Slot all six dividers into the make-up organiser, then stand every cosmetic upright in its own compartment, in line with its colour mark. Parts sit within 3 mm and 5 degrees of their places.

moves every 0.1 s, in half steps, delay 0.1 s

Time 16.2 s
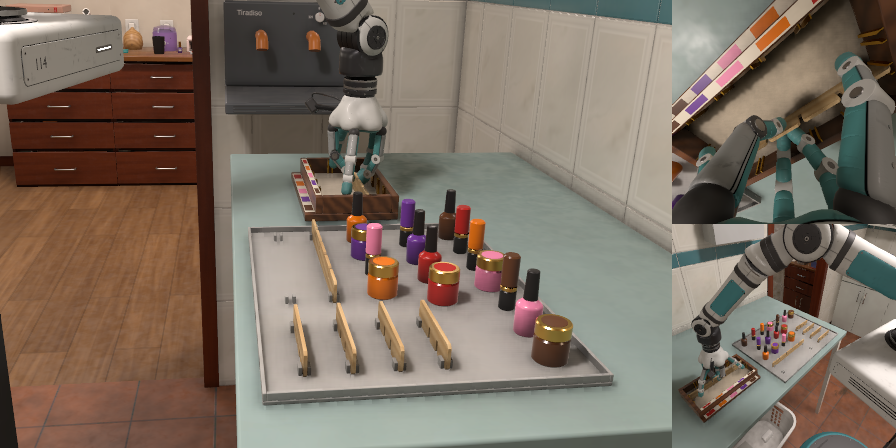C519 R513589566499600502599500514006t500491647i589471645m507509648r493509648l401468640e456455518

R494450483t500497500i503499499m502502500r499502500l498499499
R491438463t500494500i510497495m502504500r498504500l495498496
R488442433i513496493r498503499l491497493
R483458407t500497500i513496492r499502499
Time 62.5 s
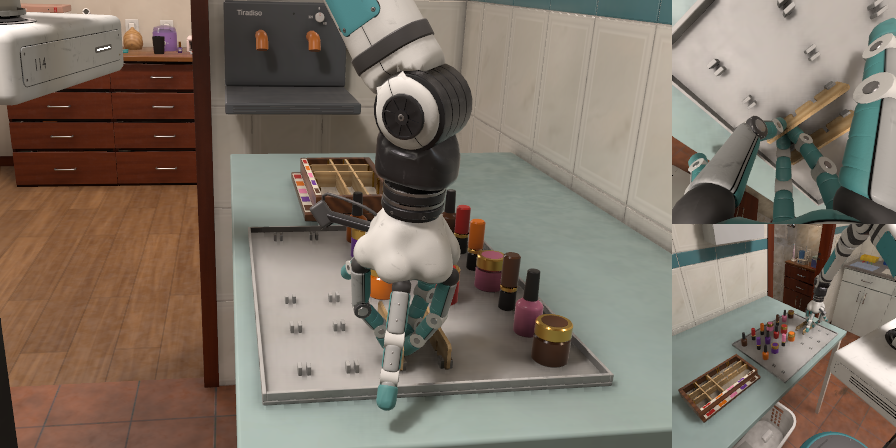C519 R521591415498599514599501514003t500492646i611464631m506508649r494508648l391465633e464450434

Rt500509494i494502505m493491493l506502505
Ri494502505l506502505
R498492499i494502505m494491494
R498482499i494502504l503501502
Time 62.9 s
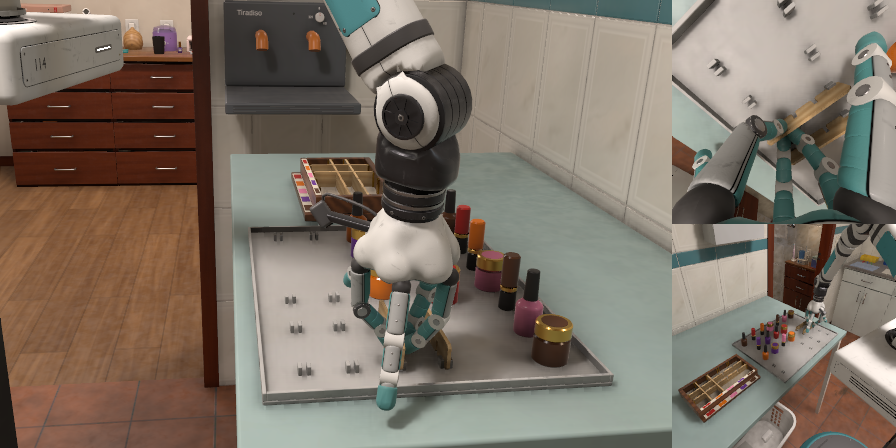C519 R521591415498599514599501514002t500493645i604467637m506508647r494508647l397466638e464450434

R498460500i494502504
R498436500
R496420516500502500500i495501503m494492494l503501502
R492420541500508500500
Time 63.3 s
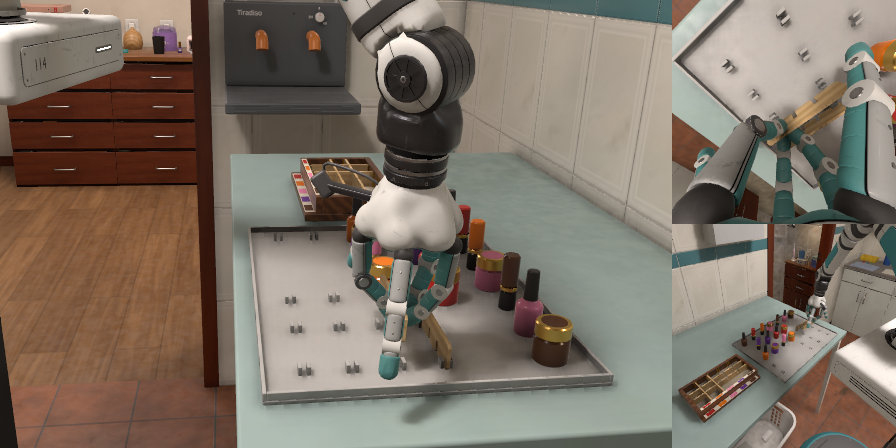C519 R521581415498599513599500514002t500493645i597469641m506508647r494508647l400467640e461444435

R488436571500516500500
R485460592500524500500i498501501l502501501
R484480605500528500500
R483488609500530500500i498501501m494492495r507491493l502501501
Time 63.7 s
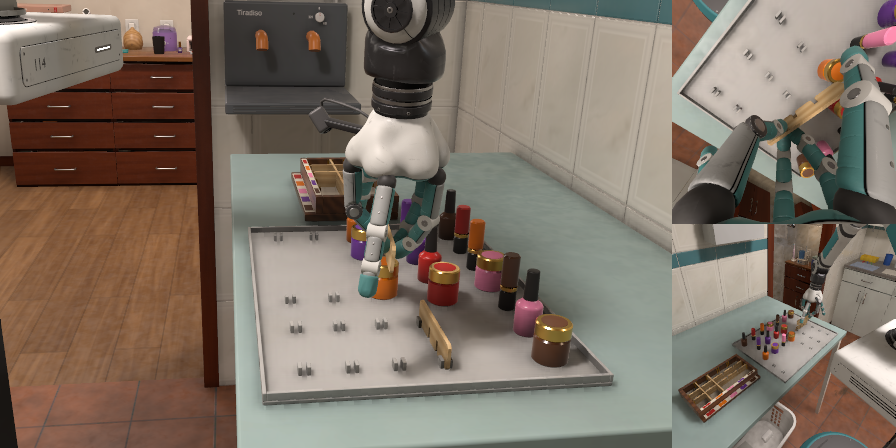C519 R519569432500599513600500500002t500493645i594470643m506508647r494508647l403469642e455432444

R481492610500532500500t500509495i498501501l503501501
R481496608500534500500
R483498607500536500500i498500501l503501502
R483498607500538500500l504501502
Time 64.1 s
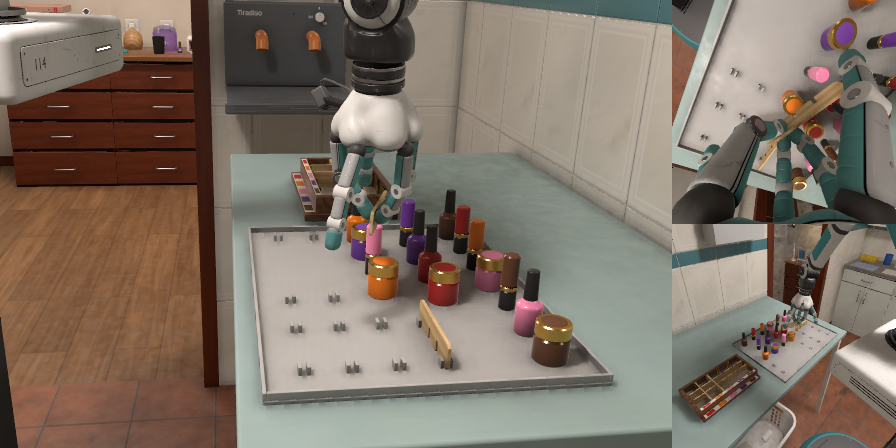C519 R515568459503599511596500472002t500493645i592470644m506508648r494508647l407470643e451425460

R483498605500538500500
R482498603500538500500
R484498601500538502500
R484498601500538502500
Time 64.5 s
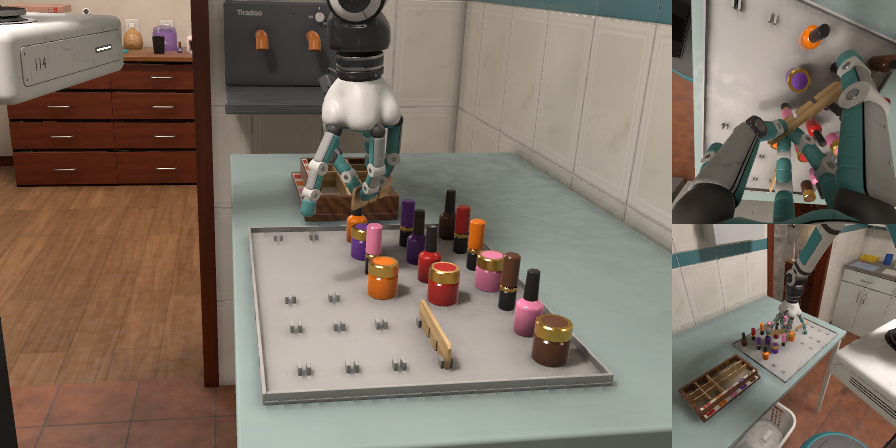C519 R512568482506599509584500446002t500493645i591470645m506508648r494508647l410471645e449423472

R483498599500538500500
R483498599500538500500
R483498601500538500500m494493495l501500500
R484498605500538502500
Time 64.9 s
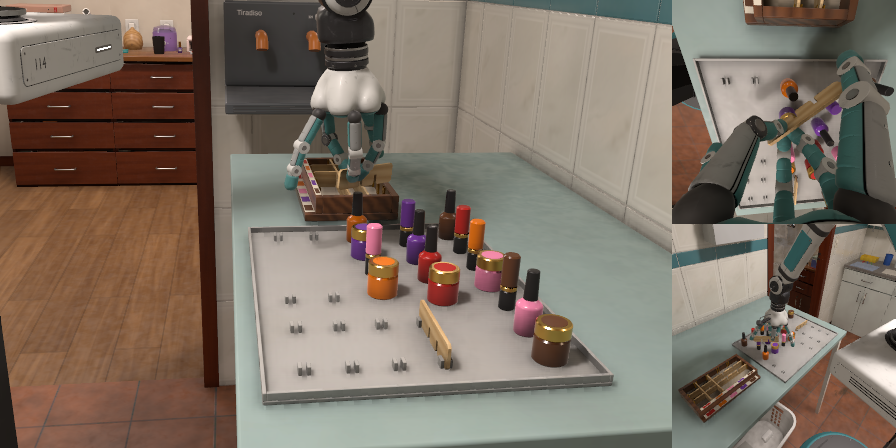C519 R508568504508600506565499424002t500493645i591470645m506508648r494508647l411471645e447423484

R482498605500538502500
R483498605500538500500
R481498608502536500500
R481500608502534501500
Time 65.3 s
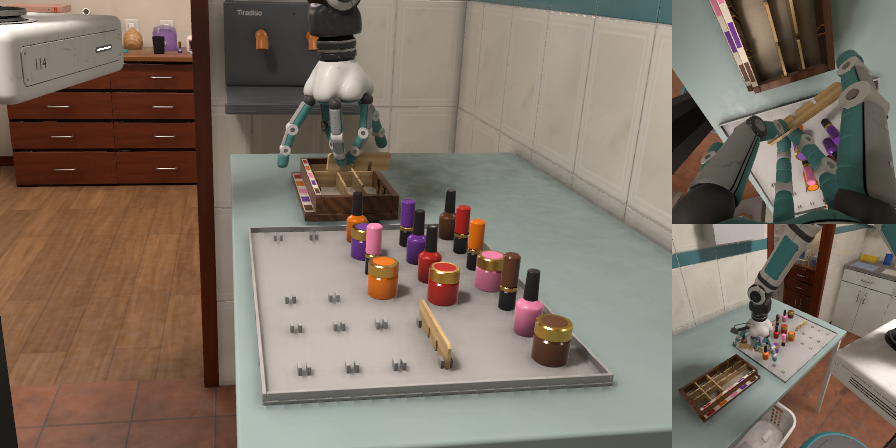C519 R506568525508600503545499411002t500493645i591470645m506508648r494508647l411471645e446424493

R482506605500532502500
R484512605500530500500
R484518595502526500500
R486526576502520501500t500509494m495494496r508490493
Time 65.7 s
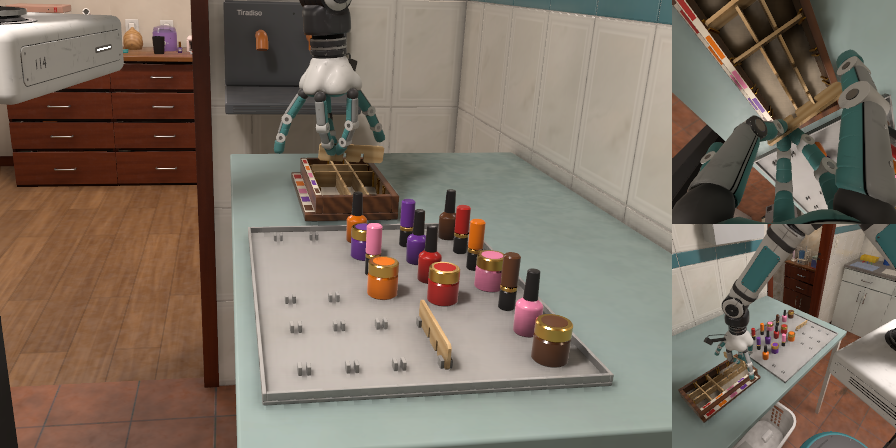C519 R502571549508600501523499403002t500493645i591470645m506508648r494508647l411471645e444430506

R490528550502512501500
R496524524502506500500
R498514507
R498504500
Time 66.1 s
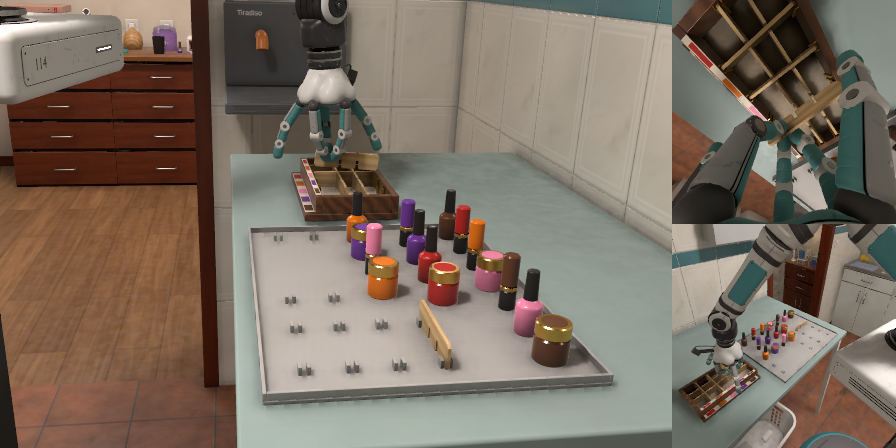C519 R501577558508600501514500401002t500494645i591470645m506509648r494509647l411471645e446436513

R498500499
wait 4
R497496497
hold
R499498496r509489492
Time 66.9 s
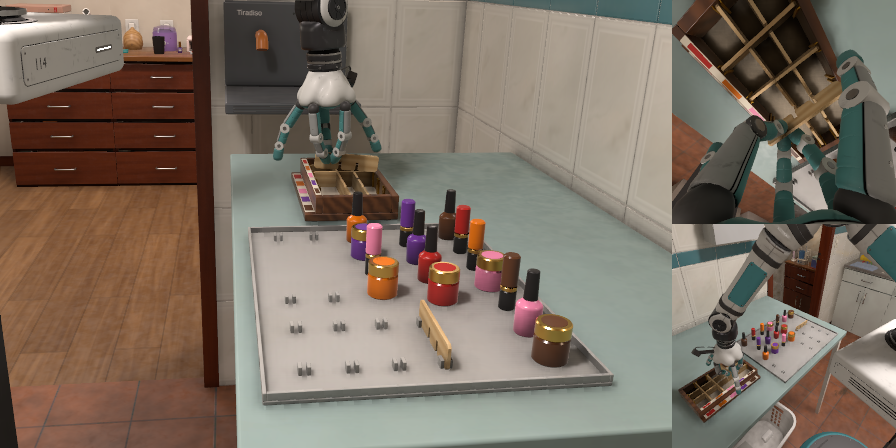C519 R501577558508600501515500401002t500494645i591470645m506509648r494509647l411471645e446437514

hold
hold
R498506499493500498500
R500512500488502495500
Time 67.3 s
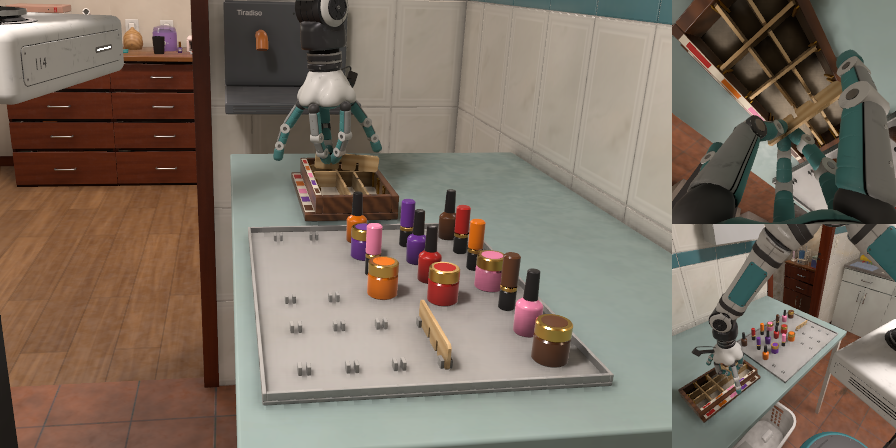C519 R501577558508600501515500401002t500494645i591470645m506509648r494508647l411471645e446437513

R500514500491502496500
R498510499
R497508497
R500506498
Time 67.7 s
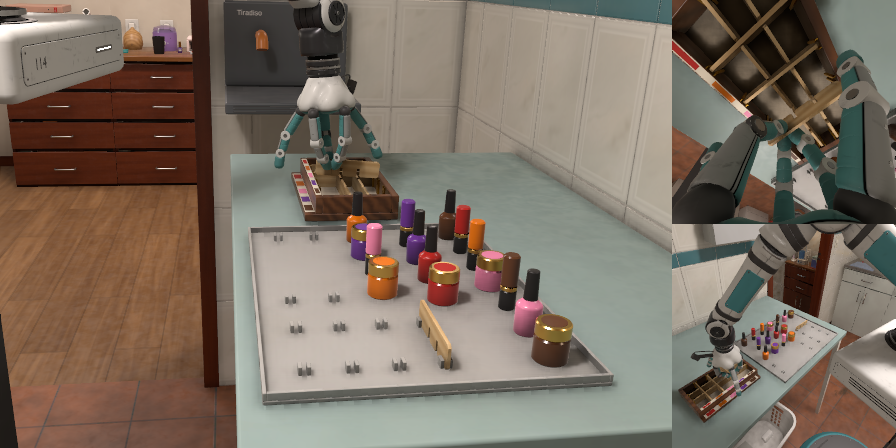C519 R501580558510599495514494401002t500493645i591470645m506509648r494508647l411471645e446440516

R500506498
R500504498
R500502498501500498500
R500502498501500496500
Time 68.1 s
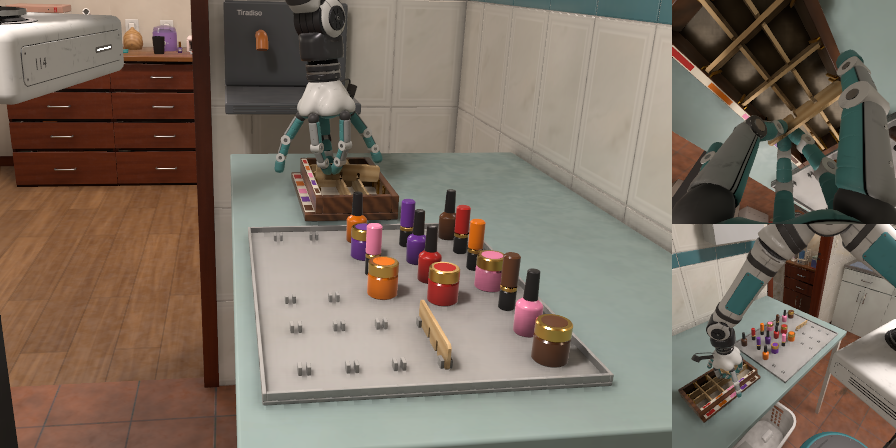C519 R501582558510599495514494401002t500493645i591470645m506509648r494508647l411471645e447441517

R498504499501500496500
R496506499501500496500
R496504499501500496500
R495504497501500496500
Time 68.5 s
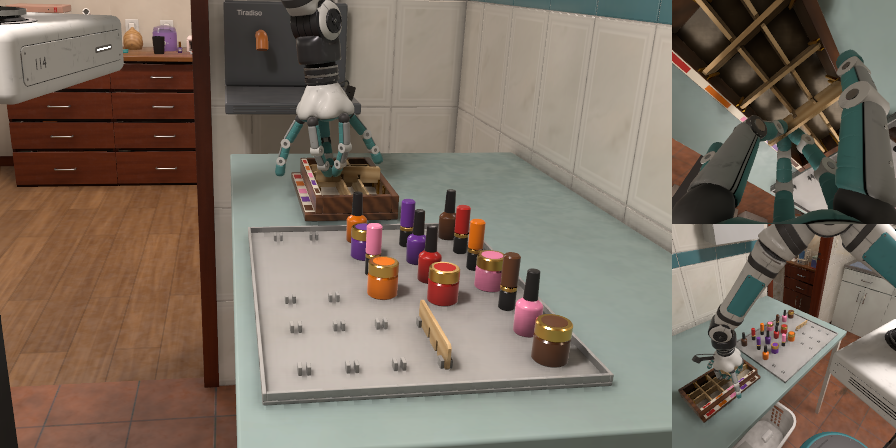C519 R502583558513599496514494401002t500494645i591470645m506509648r494508647l411471645e447441517

hold
hold
hold
R498504499
